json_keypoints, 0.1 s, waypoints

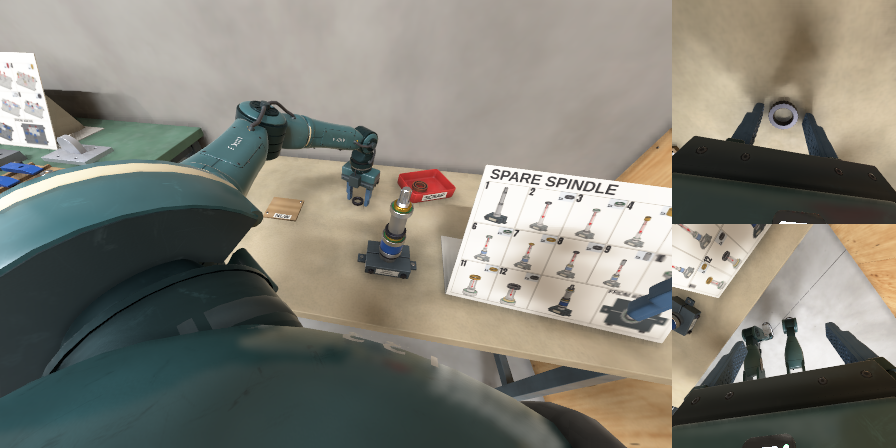R 387 -155 275, 0 0 -100, 0 -100 0, 110. L 550 431 15, 0 0 -100, 23 -97 0, 55. Base. Head 46 46. Camera 85 58 505, 48 50 -72, 72 -69 0
{"right": {"points": [387.2, -154.9, 394.5, 387.4, -89.6, 274.7, 387.2, -219.6, 274.4]}, "left": {"points": [550.1, 431.1, 134.8, 558.8, 395.0, 14.7, 541.9, 467.8, 14.9]}, "base": [0.0, 0.0, 0.000], "head": [0.804, 0.803]}

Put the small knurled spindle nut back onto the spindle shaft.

{"right": {"points": [387.1, -155.0, 394.9, 387.3, -89.7, 275.1, 387.2, -219.7, 274.8]}, "left": {"points": [549.2, 431.7, 135.5, 553.6, 416.9, 15.5, 546.5, 447.4, 15.5]}, "base": [0.1, 0.4, 0.001], "head": [0.792, 0.798]}
